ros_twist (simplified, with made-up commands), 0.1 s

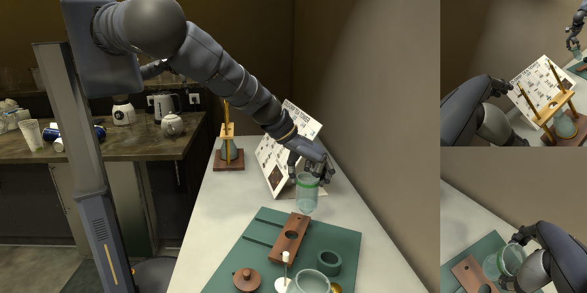R 447 -523 1035, 0 -1 -100, 84 -54 1, 49, tips 15 15 124, 24 78 125, 6 79 125, -10 43 56, -22 41 51. L 406 256 1190, 20 -52 -83, -53 65 -54, 96, tips 15 12 123, 21 -106 124, 4 -106 125, -13 -107 122, -28 -104 102. Camera 27 -992 1383, 34 86 -37, 92 -39 -7

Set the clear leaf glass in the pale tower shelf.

right_twist: {linear: {x: 0.024, y: 0.235, z: 0.044}, angular: {x: 0.03, y: -0.07, z: 0.19}}
right_gripper: {position: 0.034}
right_thumb: {thumb_x: 0.000, thumb_y: 0.000, thumb_z: 0.000}
right_index: {index_x: 0.000, index_y: 0.000, index_z: 0.000}
right_middle: {middle_x: 0.000, middle_y: 0.000, middle_z: 0.000}
right_ring: {ring_x: 0.000, ring_y: 0.000, ring_z: 0.000}
right_little: {little_x: 0.000, little_y: 0.000, little_z: 0.000}
left_twist: {linear: {x: 0.000, y: 0.000, z: 0.000}, angular: {x: 0.00, y: 0.00, z: 0.00}}
left_gripper: {position: 0.096}
left_thumb: {thumb_x: 0.000, thumb_y: 0.000, thumb_z: 0.000}
left_index: {index_x: 0.000, index_y: 0.000, index_z: 0.000}
left_middle: {middle_x: 0.000, middle_y: 0.000, middle_z: 0.000}
left_ring: {ring_x: 0.000, ring_y: 0.000, ring_z: 0.000}
left_little: {little_x: 0.000, little_y: 0.000, little_z: 0.000}
